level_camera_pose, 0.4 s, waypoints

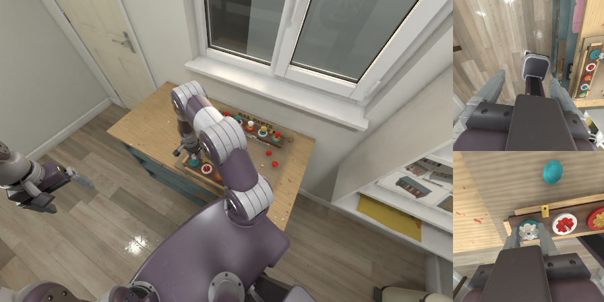R -172 793 477, 0 100 0, 87 0 -49, 40. L -450 486 157, 0 100 0, 73 0 68, 94. Base. Head -43 57. Camera 880, 0 84 54, 100 0 0
R457698369500600500587500451040 L387621289500600500573500568094 B500500500 E500500

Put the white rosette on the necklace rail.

R455699365500600500587500451034
